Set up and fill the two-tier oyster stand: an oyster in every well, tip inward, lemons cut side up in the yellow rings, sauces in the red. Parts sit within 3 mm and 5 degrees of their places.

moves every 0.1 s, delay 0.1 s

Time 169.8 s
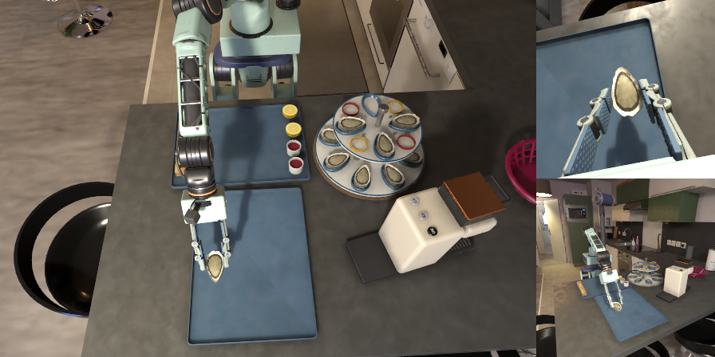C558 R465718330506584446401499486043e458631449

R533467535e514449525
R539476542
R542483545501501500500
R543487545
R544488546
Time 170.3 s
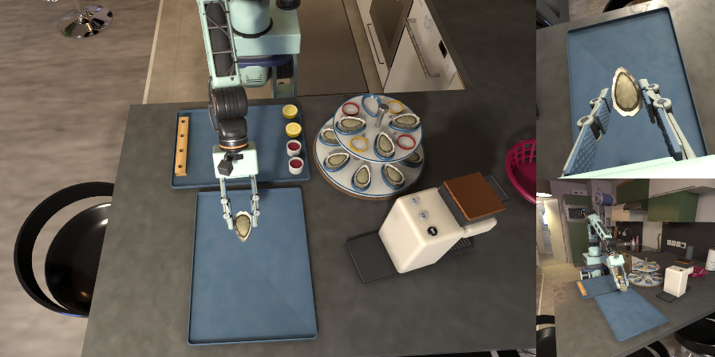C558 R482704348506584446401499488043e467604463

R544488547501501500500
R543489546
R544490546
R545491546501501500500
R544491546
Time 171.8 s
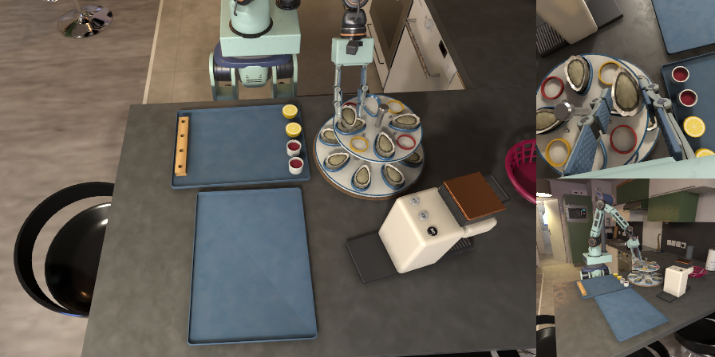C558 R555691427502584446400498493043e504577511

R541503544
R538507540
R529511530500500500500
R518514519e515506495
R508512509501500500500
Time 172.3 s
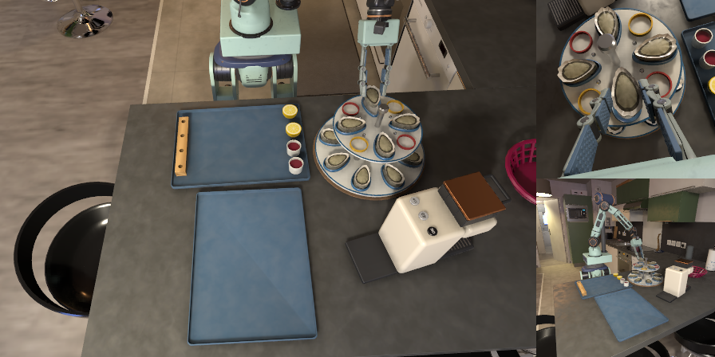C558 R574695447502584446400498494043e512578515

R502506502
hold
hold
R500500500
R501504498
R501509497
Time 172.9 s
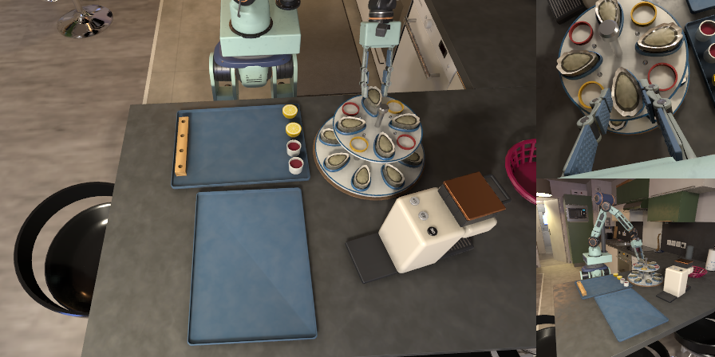C558 R576697449502584446400499494043e514579513

R501512497
R500512499
R500507500500499500500
hold
hold
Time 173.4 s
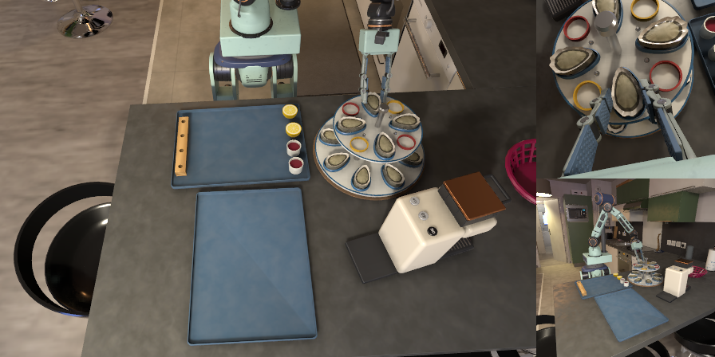C558 R576702448502584446400498494043e518581512

R500501500
R500501500500500500512
hold
hold
hold
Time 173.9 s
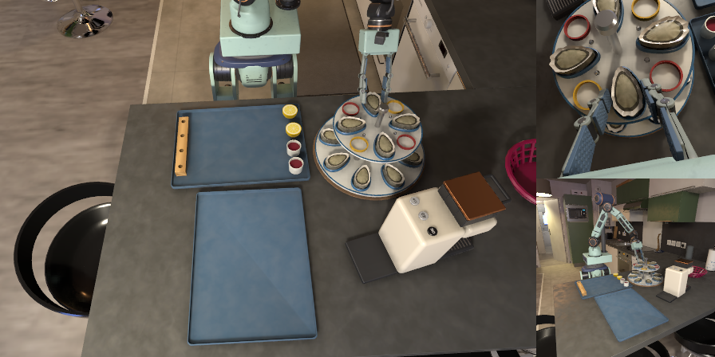C558 R576702448503585447400499493055e518581512

hold
hold
R499487501
R495476502503498501511
R483477507510493502500
R469486511517488502500
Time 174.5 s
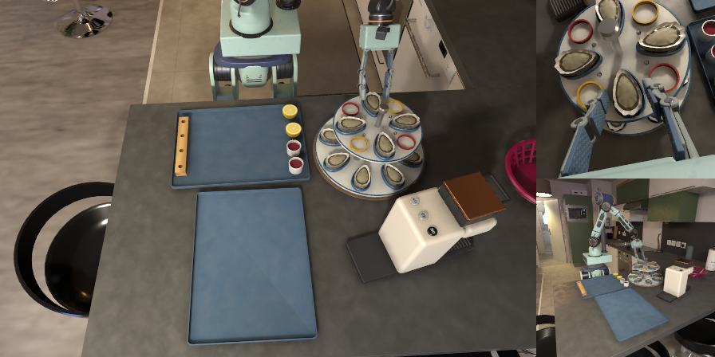C558 R575697448503585448400498492056e513579513

R458499514521485503500
R449511517522483505500
R444521518522483507500
R442526517521484508500
R440529515519485508500
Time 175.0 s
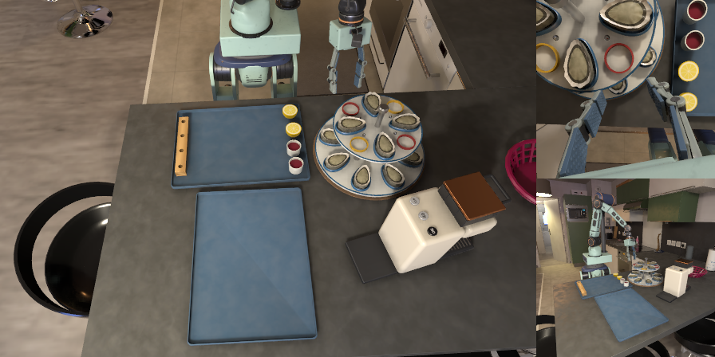C558 R552698456505598482406498465067e497574514

R442530512516487508500
R447530508514489508500
R453531505512490508500
R462529503509492506500
R474525502505495504500
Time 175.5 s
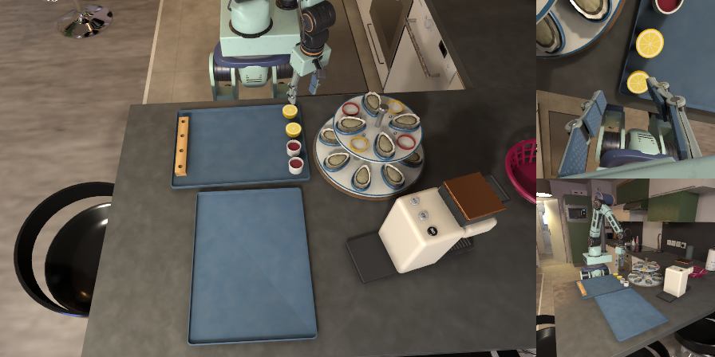C558 R525712461493599510416500445067e496578501

R487517501502498503500
R495508500
hold
hold
hold
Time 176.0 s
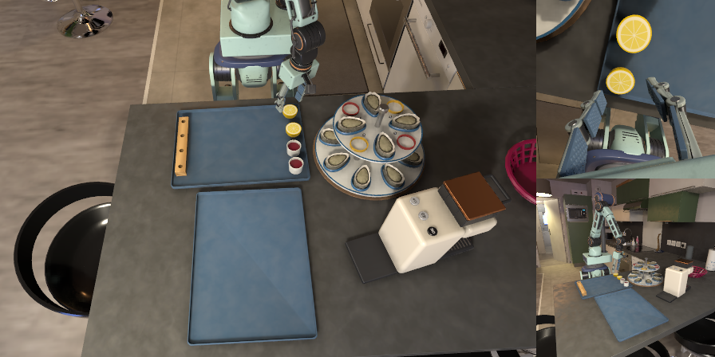C558 R515722462487598516420499440067e498581494

R502505504
R503512507
R502518506
R501521503
R501519501
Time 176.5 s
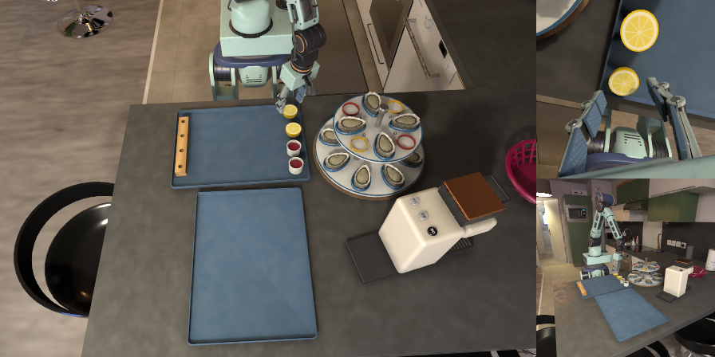C558 R516726464487598516420499440067e500582491

R500513500
R500508500
R500505500
hold
hold
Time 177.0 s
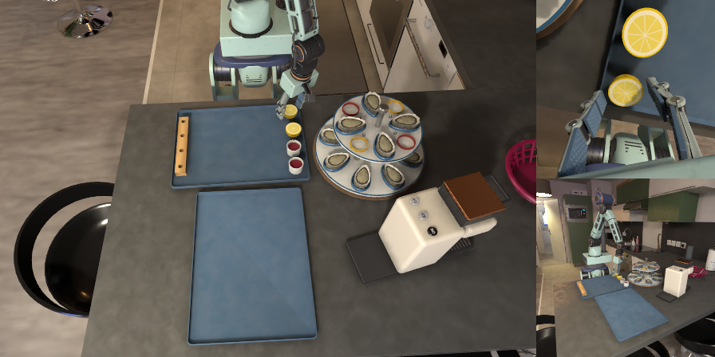C558 R516733465487598516420499440067e503586486

R500499500500500500480
hold
hold
hold
hold
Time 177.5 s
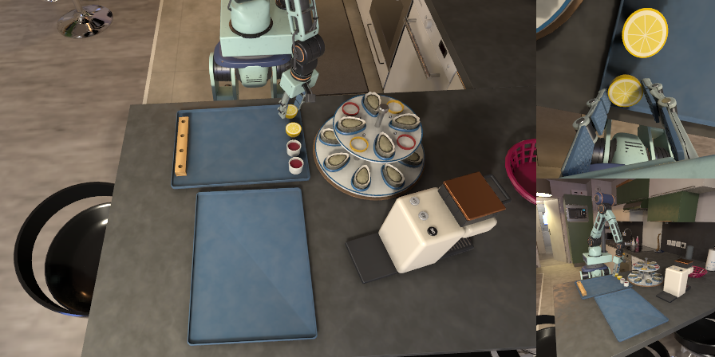C558 R516733465487598516420499440052e503586486

hold
hold
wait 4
R501489500
R504476499500499500500
R513463497500498500500
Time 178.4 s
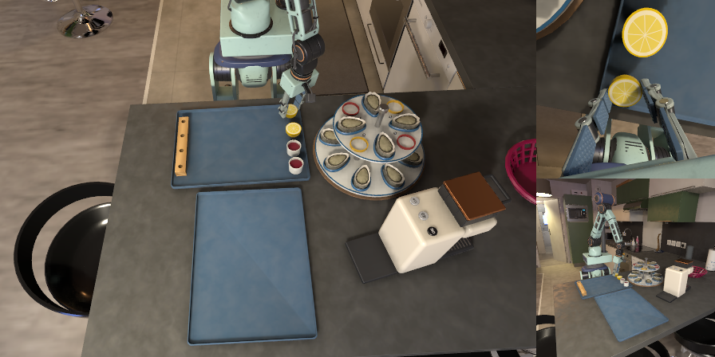C558 R516731464487598516420499440047e502585487

R523457494501498500500
R533456492501497500500
R541458490500496500500
R547460488500495500500
R551463487501495500500
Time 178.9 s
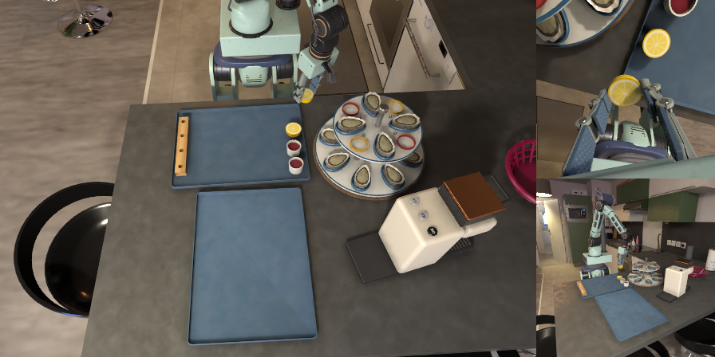C558 R529710461486598515423499436047e500579499

R553468487501495500500
R556472486500495500500
R557478485500494500500
R560482484500494499500
R560489484500494499500
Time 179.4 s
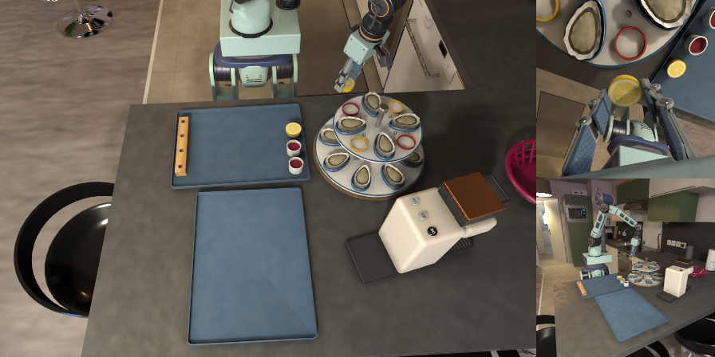C558 R558692453484598514430499429047e510584494

R560496485500494500500
R555505486500495500500
R548512487500495499500
R532517491
R518518495499498499500
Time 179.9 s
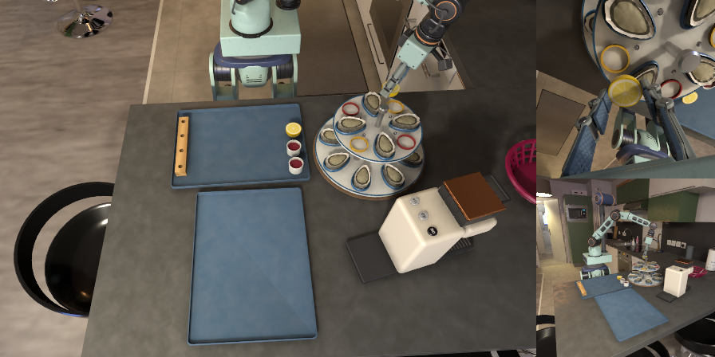C558 R588692445482598513437499422047e529600482

R507511498
R502504499
hold
hold
R499505498
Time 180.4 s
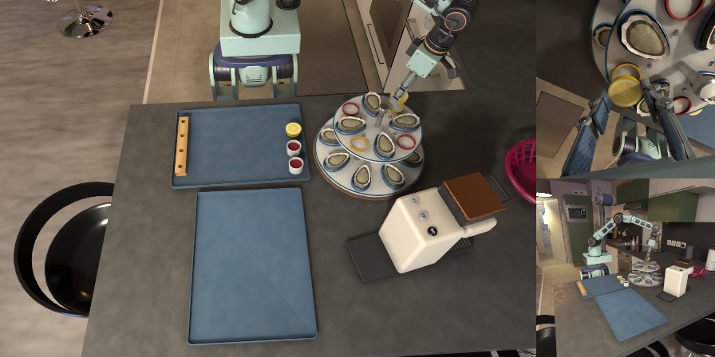C558 R593696444483598512439499421047e533605481

R499511496
R499514496
R499513498
R500507500
R500502500
